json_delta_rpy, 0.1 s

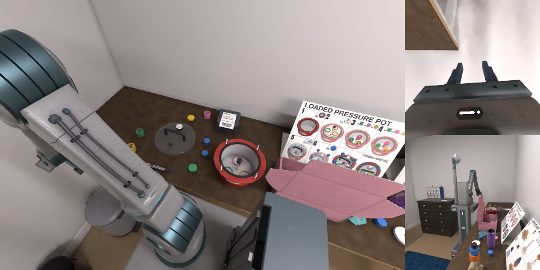R 626 -53 185, 72 -9 -69, 1 99 -12, 46. Base. Head -68 50. Camera -32 79 766, 23 -60 -77, -93 -37 1

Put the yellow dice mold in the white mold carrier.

{"arm": {"position": {"x": -10.4, "y": -19.9, "z": -5.4}, "rotation": {"roll": 4.4, "pitch": -1.0, "yaw": -6.3}, "grip": 0.49}}
